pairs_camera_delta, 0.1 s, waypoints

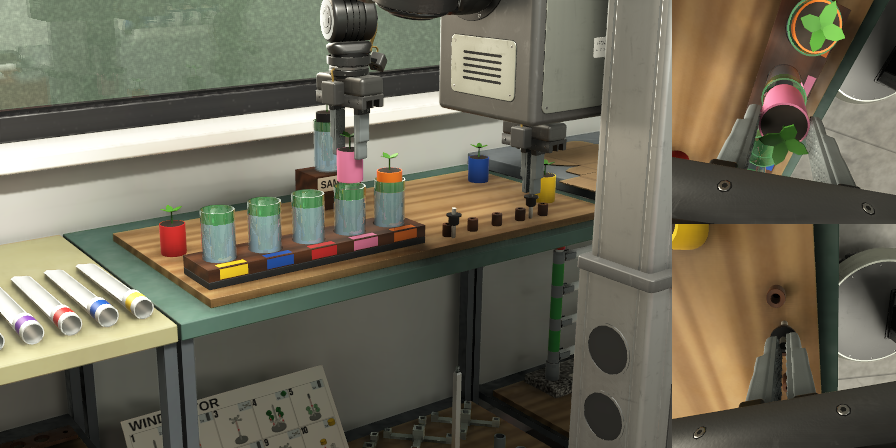R 354 -68 1762, 1 96 29, 62 22 -75, 6. L 22 -121 1574, 1 96 29, 66 21 -72, 42. Base. Camera 518, -1 -96 -29

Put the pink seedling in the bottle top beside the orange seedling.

R: position x=+1 y=-1 z=+0 rotation rx=-0.1 ry=-0.2 rz=+0.0 grip=-1 | L: position x=-1 y=+15 z=+4 rotation rx=-0.1 ry=-0.1 rz=+0.2 grip=-2 | base forward=+0 left=+0 turn_left=-0.1
